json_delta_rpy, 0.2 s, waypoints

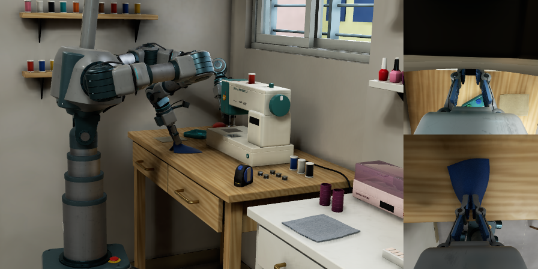R 385 124 48, 40 5 -91, 15 -99 1, 4. L 625 217 127, 5 -43 -90, -99 -14 1, 18. Camera -165 -2113 556, 27 94 -20, 96 -28 2

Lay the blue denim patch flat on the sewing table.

{"right": {"position": {"x": -2.8, "y": -0.4, "z": -17.7}, "grip": 0.00}, "left": {"position": {"x": -0.8, "y": 0.5, "z": 2.4}, "rotation": {"roll": -0.1, "pitch": -0.1, "yaw": 0.0}, "grip": 0.00}}
